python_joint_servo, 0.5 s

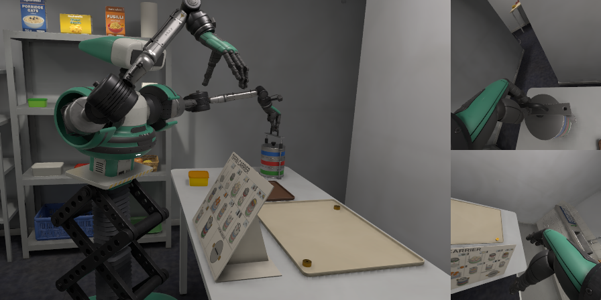R joints 113 33 -52 92 71 -115 49, 495 -136 1275, 0 0 -100, 100 0 0, 96, tips 15 -12 123, 21 106 124, 4 106 125, -13 107 122, -28 104 102. L joints 93 89 -73 52 64 -68 36, 378 823 1007, 4 -3 -100, -33 -95 1, 0, tips 14 -42 124, 24 -50 125, 7 -52 124, -10 -43 56, -22 -42 50. Torso joints 231. Base. Camera 910 -1094 1312, -38 90 -21, 92 40 3
right.servo_j([1.978, 0.573, -0.906, 1.610, 1.239, -2.013, 0.855])
right.gripper.move(0.096)
right.move_thumb(0.015, -0.012, 0.123)
right.move_index(0.021, 0.106, 0.124)
right.move_middle(0.004, 0.106, 0.125)
right.move_ring(-0.013, 0.107, 0.122)
right.move_little(-0.028, 0.104, 0.102)
left.servo_j([1.622, 1.552, -1.271, 0.903, 1.114, -1.186, 0.631])
left.gripper.move(0.000)
left.move_thumb(0.014, -0.042, 0.124)
left.move_index(0.024, -0.050, 0.125)
left.move_middle(0.007, -0.052, 0.124)
left.move_ring(-0.010, -0.043, 0.056)
left.move_little(-0.022, -0.042, 0.050)
torso.move(0.231)
base.move(0.000, 0.000, 0.000)

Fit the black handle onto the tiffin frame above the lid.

right.servo_j([1.978, 0.574, -0.906, 1.611, 1.239, -2.013, 0.855])
left.servo_j([1.597, 1.552, -1.287, 0.922, 1.093, -1.172, 0.667])
left.move_thumb(0.017, -0.051, 0.121)
left.move_index(0.022, -0.043, 0.123)
left.move_middle(0.006, -0.051, 0.123)
left.move_little(-0.021, -0.041, 0.051)
